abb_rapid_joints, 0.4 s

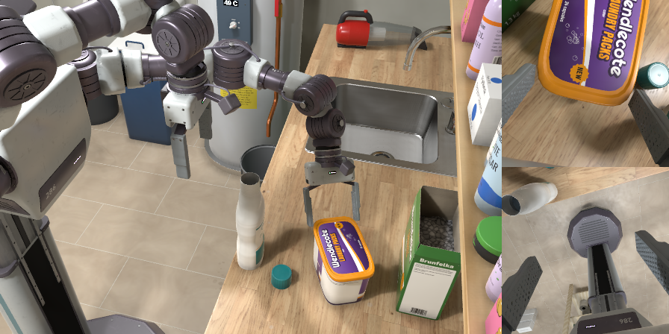R joints 147 3 -112 84 -81 58 165, 446 -15 1356, 0 0 -100, 0 -100 0, 104. L joints 87 33 -93 55 -58 24 53, 696 191 1037, 24 -52 -82, -91 -42 0, 104. Torso joints 825. Camera 734 -656 1925, -21 72 -66, 96 27 -1
T_ROB_R: MoveAbsJ [147.0,2.8,-112.4,84.3,-80.7,58.2,164.5], vmax, fine, tool0;
T_ROB_R: g_MoveTo 104.0;
T_ROB_L: MoveAbsJ [87.5,32.6,-92.7,54.5,-57.9,23.7,53.0], vmax, fine, tool0;
T_ROB_L: g_MoveTo 104.0;
Set_torso [824.8];

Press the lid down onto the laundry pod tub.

T_ROB_R: MoveAbsJ [147.0,2.8,-112.4,84.3,-80.6,58.1,164.5], vmax, fine, tool0;
T_ROB_L: MoveAbsJ [88.9,31.5,-92.5,53.8,-59.2,23.9,53.6], vmax, fine, tool0;
